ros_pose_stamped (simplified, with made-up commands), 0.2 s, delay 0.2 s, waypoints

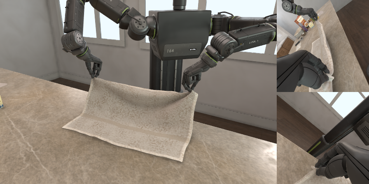R 115 -439 1094, 0 0 -100, -61 80 0, 0, tips 11 31 106, 21 40 105, 5 44 106, -9 36 47, -18 35 43. L 376 -66 1092, 0 0 -100, 35 94 0, 0, tips 12 -35 103, 20 -46 105, 5 -46 105, -9 -36 47, -18 -35 43. Camera 1087 -430 1404, -90 19 -39, 21 98 -1
right_pose: {position: {x: 0.1148, y: -0.4385, z: 1.0935}, orientation: {x: 0.319, y: -0.948, z: 0.001, w: 0.001}}
right_gripper: {position: 0.0000}
right_thumb: {thumb_x: 0.0110, thumb_y: 0.0311, thumb_z: 0.1055}
right_index: {index_x: 0.0206, index_y: 0.0404, index_z: 0.1050}
right_middle: {middle_x: 0.0054, middle_y: 0.0436, middle_z: 0.1060}
right_ring: {ring_x: -0.0089, ring_y: 0.0358, ring_z: 0.0466}
right_little: {little_x: -0.0183, little_y: 0.0350, little_z: 0.0426}
left_pose: {position: {x: 0.3761, y: -0.0664, z: 1.0925}, orientation: {x: -0.179, y: -0.984, z: -0.002, w: 0.001}}
left_gripper: {position: 0.0000}
left_thumb: {thumb_x: 0.0123, thumb_y: -0.0354, thumb_z: 0.1027}
left_index: {index_x: 0.0200, index_y: -0.0456, index_z: 0.1052}
left_middle: {middle_x: 0.0053, middle_y: -0.0460, middle_z: 0.1049}
left_ring: {ring_x: -0.0085, ring_y: -0.0358, ring_z: 0.0467}
left_little: {little_x: -0.0181, little_y: -0.0347, little_z: 0.0428}

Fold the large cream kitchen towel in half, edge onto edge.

right_pose: {position: {x: 0.1426, y: -0.4666, z: 1.0516}, orientation: {x: 0.154, y: -0.988, z: -0.001, w: 0.000}}
right_thumb: {thumb_x: 0.0205, thumb_y: 0.0783, thumb_z: 0.0728}
right_index: {index_x: 0.0113, index_y: 0.0183, index_z: 0.0913}
right_middle: {middle_x: 0.0024, middle_y: 0.0213, middle_z: 0.0899}
right_ring: {ring_x: -0.0090, ring_y: 0.0360, ring_z: 0.0463}
right_little: {little_x: -0.0178, little_y: 0.0342, little_z: 0.0433}
left_pose: {position: {x: 0.4113, y: -0.0983, z: 1.0506}, orientation: {x: -0.007, y: -1.000, z: 0.001, w: -0.001}}
left_thumb: {thumb_x: 0.0195, thumb_y: -0.0720, thumb_z: 0.0772}
left_index: {index_x: 0.0148, index_y: -0.0236, index_z: 0.0930}
left_middle: {middle_x: 0.0034, middle_y: -0.0258, middle_z: 0.0921}
left_ring: {ring_x: -0.0089, ring_y: -0.0353, ring_z: 0.0469}
left_little: {little_x: -0.0178, little_y: -0.0347, little_z: 0.0429}
